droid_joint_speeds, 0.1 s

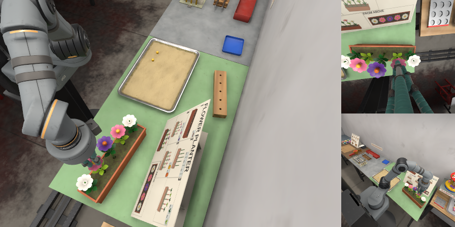R joints -14 67 26 95 -19 69 -109, 437 -263 211, 0 0 -100, 60 -80 0, 13. Torso joints 778. Base. Camera 715 -353 871, -15 45 -88, 93 37 3

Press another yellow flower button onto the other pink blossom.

[-0.03, 0.03, 0.06, 0.04, 0.04, -0.13, 0.05, 0.93, 0.000, 0.000, 0.000, 0.00]
